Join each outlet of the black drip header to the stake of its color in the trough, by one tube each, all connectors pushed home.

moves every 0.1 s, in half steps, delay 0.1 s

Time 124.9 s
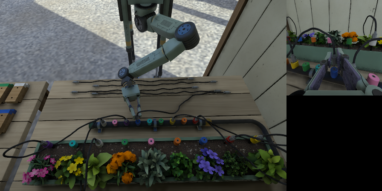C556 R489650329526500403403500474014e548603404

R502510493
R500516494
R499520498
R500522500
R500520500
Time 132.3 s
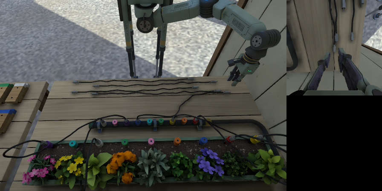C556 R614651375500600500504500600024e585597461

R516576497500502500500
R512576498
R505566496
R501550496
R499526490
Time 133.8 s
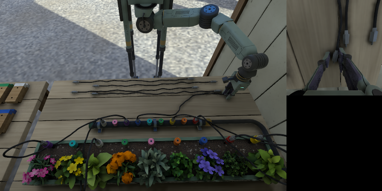C556 R616674370500600500504500600024e587609455

R486500503
hold
hold
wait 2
R500500500500500500476
hold
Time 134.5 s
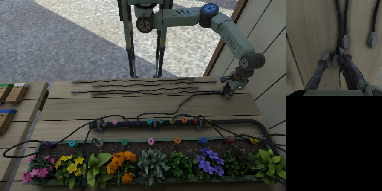C556 R614674370500600500504500600024e587608457

hold
hold
hold
hold
hold
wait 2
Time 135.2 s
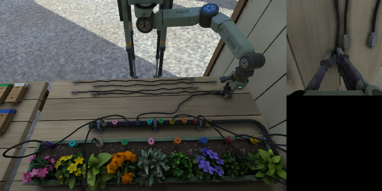C556 R614674370500600500504500600014e587608457

hold
hold
hold
R498496501
R497478499
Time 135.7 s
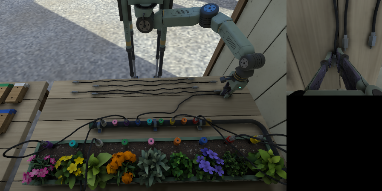C556 R614674370500600500504500600012e587608457

R495456497499500503500
R489430493497496510500
R484408489494490519500e490468489
R475394481489486531500e489472485
R470392479484482541500
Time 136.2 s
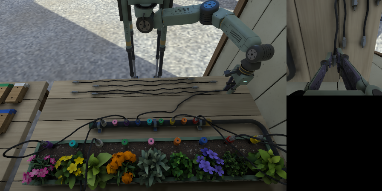C556 R611660369493600497501503600012e586603456

R469398477484478546500
R468402473484476546500
R460400469487476542500
R452392465488476540500
R445388462489478535500
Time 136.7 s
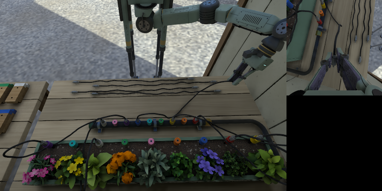C556 R603631362459588478478513597012e583600451

R441388457488476534500
R437388452489474535500
R431390447489474535500
R430398443488474534500e492480503
R429402440488470534500
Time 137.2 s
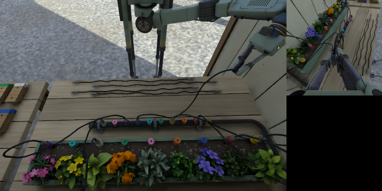C556 R586601350441569459453511587012e580595447

R427408434489466535500
R425420428486464534500
R429440423486462532500
R435462421485462530500
R446490423486462526500
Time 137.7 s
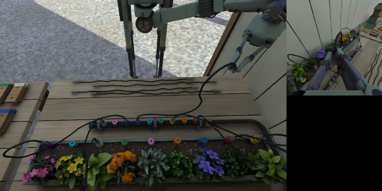C556 R569580334439547437429503571012e580591450

R459518429486462520500e508504525
R470542436484464516500e510506524
R481562443483468512500e510510518
R489580449484470510500
R495594453483472506500
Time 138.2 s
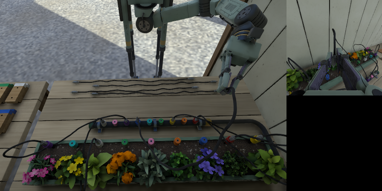C556 R556583313458525413409494542012e582593454

R499598460482474502500
R501602466483476499500
R502602474485478499500
R501598478484482497500
R502586482486486496500
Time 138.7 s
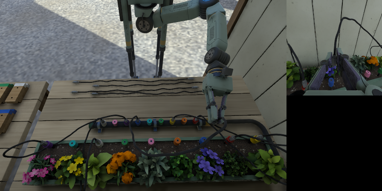C556 R555609303479509403402495521012e581593451

R499576484488488496500
R498556488492492496500
R499540492
R500524494
R501514496500500500500
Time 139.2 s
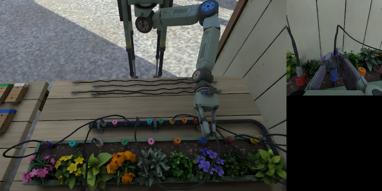C556 R555626299488500401401500512012e581600444

hold
hold
hold
hold
hold
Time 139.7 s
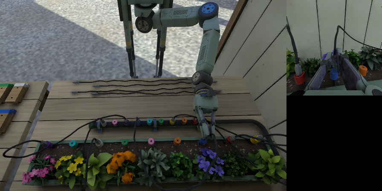C556 R555628298488500401401500512012e581601444

hold
hold
R500506500501500510500
R502510499501500516500
R502514499500500513500
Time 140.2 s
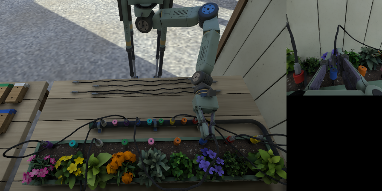C556 R555629298488500401401495512012e581602444

R503518501
R500520500
R500522500
R500524500
R500528500503500501500
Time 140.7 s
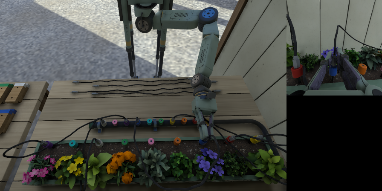C556 R556633298488499401401492512012e583608444

R497534499
R497540499
R497542499
R499548498
hold
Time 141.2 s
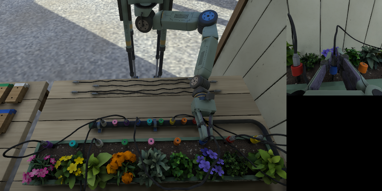C556 R556634298489496401401492512012e583611443

hold
R497536499
R497524499
R497510499
R500498500
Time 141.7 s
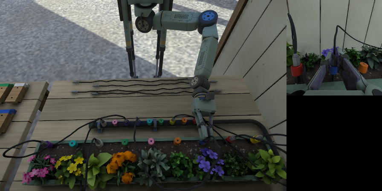C556 R556634298489497401401492512012e583611443

R498496501
hold
hold
R500498500500500500500
hold
hold
hold
R500500500
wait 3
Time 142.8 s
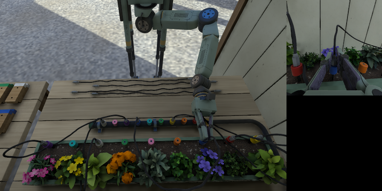C556 R556634298488500401401492512012e583608443

R500500500500500500512
hold
hold
hold
R501498504
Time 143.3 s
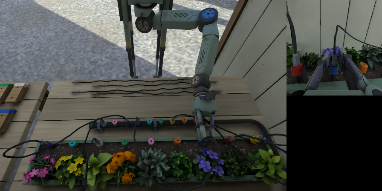C556 R556634298488500401401492512025e583608443

R501482516
R502464531499500503500
R504442543496500506500
R506426549492498513500
R505410547483494531500
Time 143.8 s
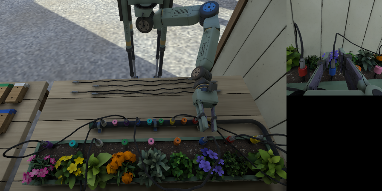C556 R557624305489498401401489511024e584603450

R500404542478492548500
R493404534477492556500e508508523
R484402529478492560500e501498510
R472406524483494561500e495486497
R460414524487494561500
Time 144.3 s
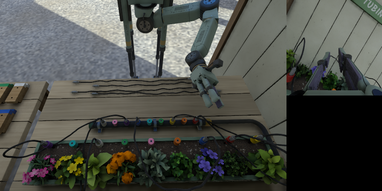C556 R555599315502477403416447510024e586600459

R441422531494496563500
R426440536502498563500e492488484
R411458543508498561500e495504472
R399476551515498558500e488502460
R390494561522500552500
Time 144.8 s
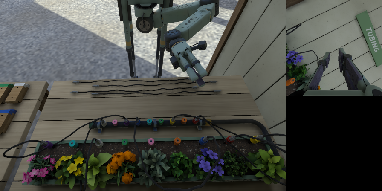C556 R539583324517481403454412509024e583596455

R385508566524500547500e479494446
R384522569526500540500e472500431
R387534566531502534500
R384540569531502530500
R387544570532502525500e446468434
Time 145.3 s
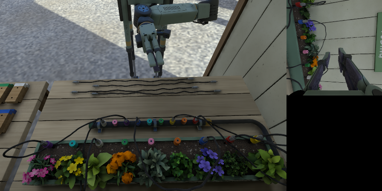C556 R505587344518515403496401484024e577594440

R390550569533502523500e440468434
R392556568537502521500e435472431
R392560568538502519500e428478430
R393562566539502516500e426484430
R395568563541504516500e418492433
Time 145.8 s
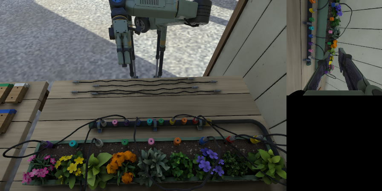C556 R476601363510548413514413453024e561586422

R396570561542504513500e417498435
R398576560546506510500e416508438
R402578554547508507500e418516443
R407582549550508504500e423516452
R412580538550508504500e428524457
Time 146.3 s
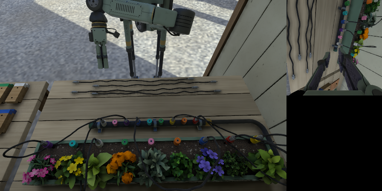C556 R448621379501580439518440422024e538587405

R422576526551510502500e437544456
R433574514551512500500e442556459
R447566499546514497500e452558465
R460558488541514497500e459556472
R474548479537512496500e468548479
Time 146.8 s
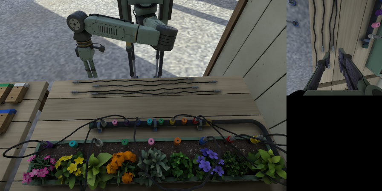C556 R430641383498598481509481402024e521597394

R485538475528510497500
R493528473518506498500
R496520476508502499500
R499512484
R501506489
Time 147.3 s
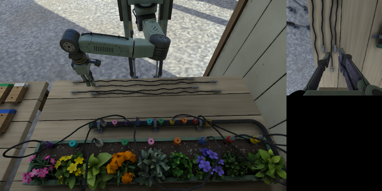C556 R427649377500600500503500400024e514607390

hold
hold
R500504500
R499526498500502500500
R499552496
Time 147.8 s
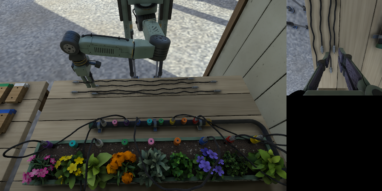C556 R427651376500600500503500400024e514608390

R498572494500502500500e505530496
R498576494500502500500
R501570496
R501554496
R502532493
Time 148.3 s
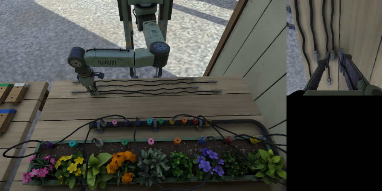C556 R427669374500600500501500400024e515616389

R501514489
R501504489
R499504490
R500508494
R499512498
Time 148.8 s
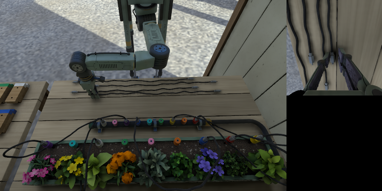C556 R427672372500600500501500400024e515619389

R499514503
R499510504
hold
hold
hold
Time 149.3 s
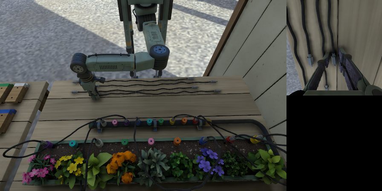C556 R427674373500600500501500400024e515620389

hold
R500500500
R500500500500502500476
hold
hold
hold
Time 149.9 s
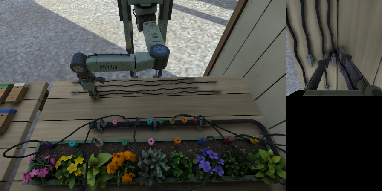C556 R427674373500600500500500400021e515620389

hold
hold
hold
hold
hold
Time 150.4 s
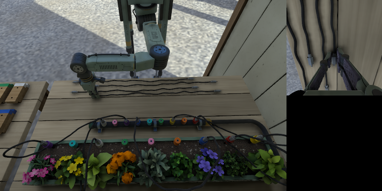C556 R427674373500600500500500400014e515620389

hold
R503490501
R507472502497502499500e505476503
R518454504492508494500
R534446507483518487500
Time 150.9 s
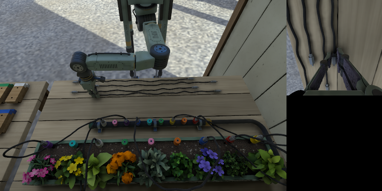C556 R427672373500600500500500400014e516618389

R554446511477524481500
R573446511470530474500e536434519
R592450509467530471500e549432528
R610454507466528469500e565434537
R618460498466526469500e574444545
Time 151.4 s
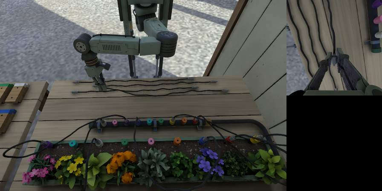C556 R444657375516595474475478406014e525603393

R618464487466524467500e574450549
R618470475464524463500e571452554
R608474463467522465500e565458556
R600480451469520464500e557462555
R591482439468520462500e548472547
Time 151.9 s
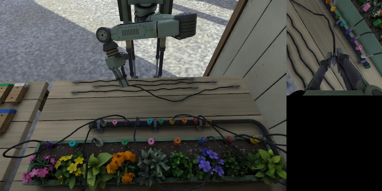C556 R475648371532574440445463425014e545590407

R579486429468520460500e542500530
R569490422469520460500e537524517
R556496416471518459500e527532504
R544500413471518457500e515534495
R535508416473518456500e509538489
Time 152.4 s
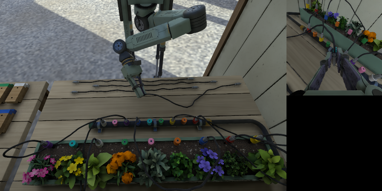C556 R496644352540540418421470447014e556590415

R525514424476516460500e503538484
R514518434479514463500e491526480
R507520447483512468500e485518480
R504520461487510473500e492526484
R503520472491508480500e498528488
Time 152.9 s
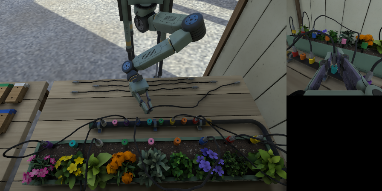C556 R502647333537508407408492463014e555598411

R502516480496504489500e502524493
R500510487499502496500
R502506493
R501502497
hold
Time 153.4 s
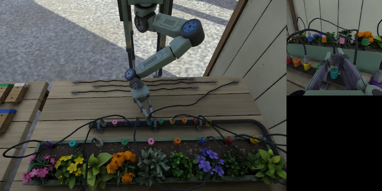C556 R503651328534500406406500466014e555603409

hold
hold
hold
hold
R498506501
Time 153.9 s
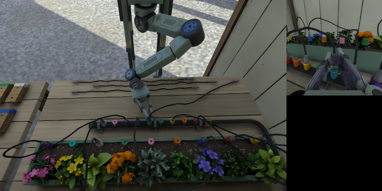C556 R503651328534500406406500466014e555603409

R498512501
R498516501
R500520500
R500522500
R500522500
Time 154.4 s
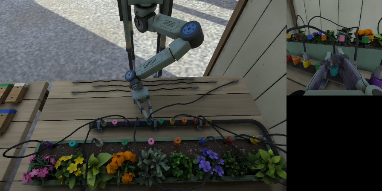C556 R503654328534500406406500466014e555605408

R502528499
R501532497
R501540497
R501542497
R501540497
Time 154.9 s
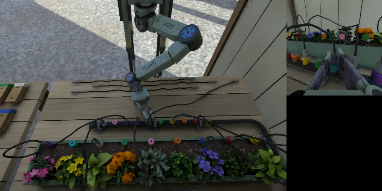C556 R502657328534497406406499466014e554609406

hold
R501528497
R501516497
R501506497
R502496499
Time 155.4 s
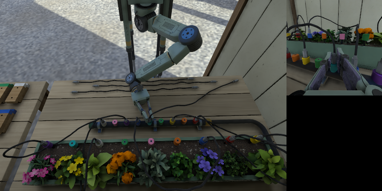C556 R503657328534497406406499466014e554609406

R502494499
hold
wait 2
R500498500500500500500
hold
hold
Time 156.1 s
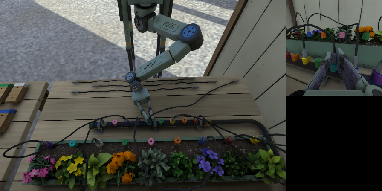C556 R503657328533501406406499467014e555607408

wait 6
R500500500500500500510
hold
hold
hold
R497498505500502500500
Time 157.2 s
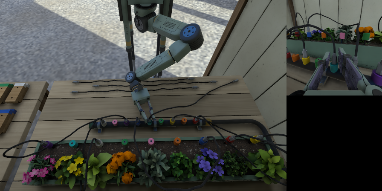C556 R503657328533501406406499467024e555607408

R495492516502504499500
R495488523505514503500
R494490527508528506500
R496490533511538509500e576476582
R494490538514546510500e596496609
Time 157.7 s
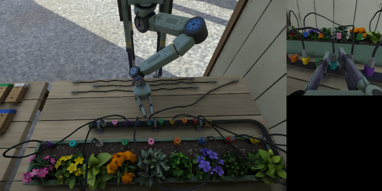C556 R501655333519506402402498480024e560602413

R495490542513550508500e590496624
R496490544511548507500e573486623
R498490543508546504500e563502622
R501492542505546503500e556516622
R509492539504544501500e544520616
